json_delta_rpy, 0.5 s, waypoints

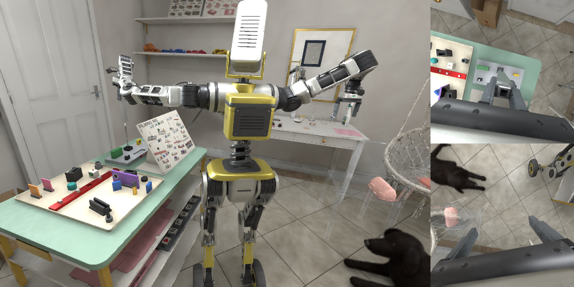R 193 -649 339, 0 0 -100, 0 100 0, 110. L 440 625 361, 9 24 -97, 92 -40 -1, 26. Base. Camera -782 228 560, 92 -13 -37, -13 -99 4

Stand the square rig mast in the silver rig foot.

{"right": {"position": {"x": 0.7, "y": 0.8, "z": -0.2}}, "left": {"position": {"x": 3.3, "y": -1.1, "z": -9.9}, "rotation": {"roll": -0.3, "pitch": -0.2, "yaw": -0.6}, "grip": 0.00}}
